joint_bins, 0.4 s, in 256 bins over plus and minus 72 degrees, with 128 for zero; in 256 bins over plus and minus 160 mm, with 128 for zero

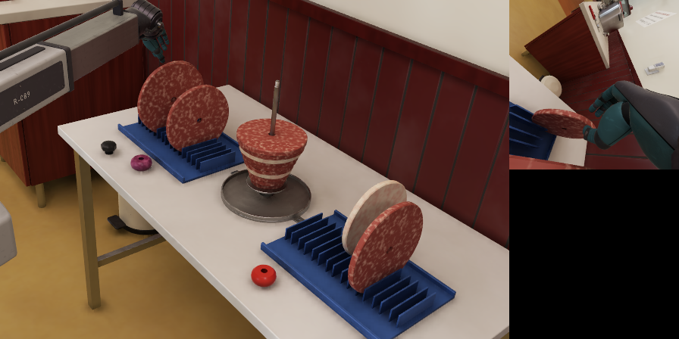R joints -10 91 265 22 -42 -65, 924 201 233, 46 -15 -87, 53 83 14, 27, tips 15 26 122, 21 69 123, 4 69 123, -12 69 119, -27 71 108. Torso joints 632. Base. Camera -418 -869 886, 76 40 -52, 51 -86 7

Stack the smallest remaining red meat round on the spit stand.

127 126 145 128 125 107 76 128 128 128 128 128 128 128 128 128 128 128 128 128 128 128 128 128 128 128
